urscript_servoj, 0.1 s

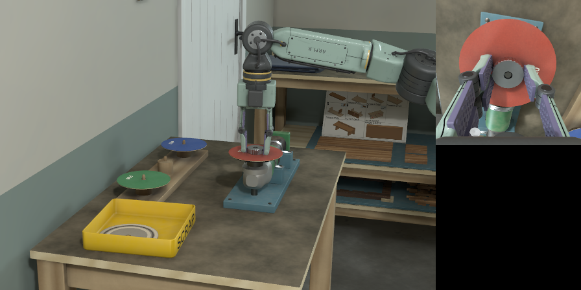R joints 41 114 -94 59 -68 99 91, 843 -110 142, 0 0 -100, 95 30 0, 38. Torso joints 576. Base. Camera 291 1323 604, 39 -87 -29, -91 -41 1
servoj([0.7190, 1.9850, -1.6371, 1.0239, -1.1817, 1.7294, 1.5894])
rq_move(173)
set_torso([0.576])
set_base([0.000, 0.000, 0.0000])

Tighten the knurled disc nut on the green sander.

servoj([0.7169, 2.0055, -1.6740, 1.0236, -1.1472, 1.7111, 1.9995])
rq_move(193)
set_base([0.000, 0.000, -0.0002])
